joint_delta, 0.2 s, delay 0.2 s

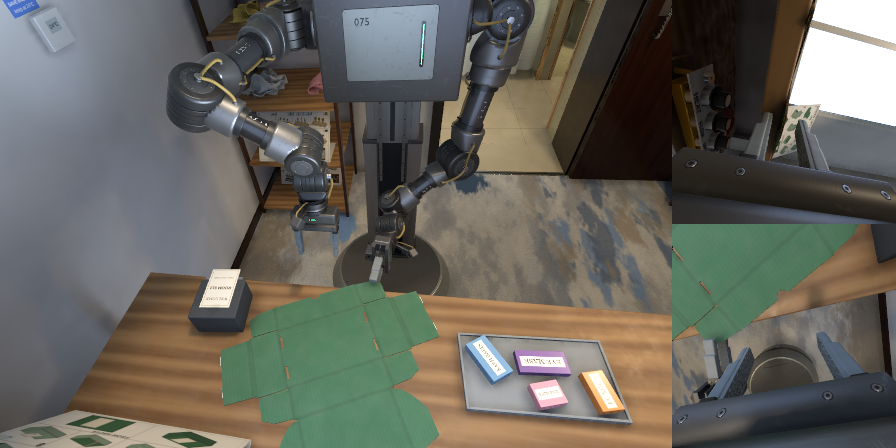R joints 92 18 -124 115 -59 -26 3, 468 -158 104, 24 0 -97, 0 -100 0, 80. L joints 6 -5 -68 58 61 9 -66, 484 -16 3, 99 -14 0, 0 0 100, 30. Torso joints 847. Base. Camera 1038 55 817, -67 -18 -72, -16 98 -10

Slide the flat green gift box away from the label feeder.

R500500500500500500499500 L508491509484496499503470 B500500500
